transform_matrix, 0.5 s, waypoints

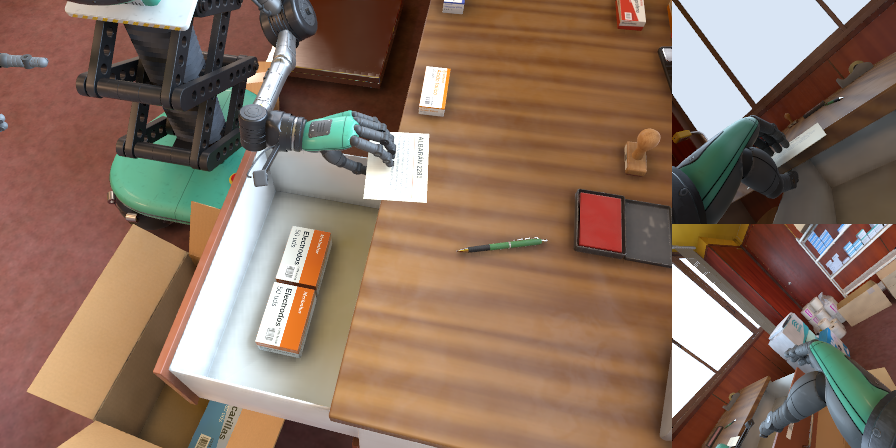R 421 53 401, 6 100 -5, 100 -5 8, 96, tips 15 -12 123, 21 106 124, 4 106 125, -13 107 122, -28 104 102. L 321 596 216, -8 73 -68, 6 -67 -74, 38, tips 15 -20 124, 21 -73 126, 4 -73 125, -12 -74 122, -27 -75 109. Camera 889 709 975, -49 -17 -85, -24 97 -6
right matrix: -0.073 0.996 0.057 0.421 0.057 -0.053 0.997 0.053 0.996 0.076 -0.052 0.401; gripper: 0.096; thumb: 0.015 -0.012 0.123; index: 0.021 0.106 0.124; middle: 0.004 0.106 0.125; ring: -0.013 0.107 0.122; little: -0.028 0.104 0.102
left matrix: 0.995 0.057 -0.081 0.321 0.098 -0.675 0.731 0.596 -0.014 -0.736 -0.677 0.216; gripper: 0.038; thumb: 0.015 -0.020 0.124; index: 0.021 -0.073 0.126; middle: 0.004 -0.073 0.125; ring: -0.012 -0.074 0.122; little: -0.027 -0.075 0.109

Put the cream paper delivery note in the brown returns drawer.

right matrix: -0.073 0.996 0.057 0.421 0.056 -0.053 0.997 0.052 0.996 0.076 -0.052 0.401
left matrix: 0.995 0.056 -0.081 0.320 0.097 -0.675 0.732 0.600 -0.013 -0.736 -0.677 0.219; gripper: 0.030; thumb: 0.015 -0.024 0.124; index: 0.021 -0.068 0.126; middle: 0.004 -0.068 0.125; ring: -0.012 -0.069 0.122; little: -0.027 -0.071 0.109
